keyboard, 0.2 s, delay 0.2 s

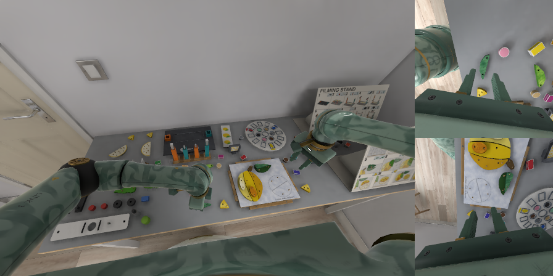R 353 475 273, 1 100 0, -49 1 87, 32. L -30 593 167, 0 100 0, 15 0 99, 37. Base. Head -8 50. Camera 667, 0 77 64, 100 0 0

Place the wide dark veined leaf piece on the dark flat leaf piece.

L> d1 f1
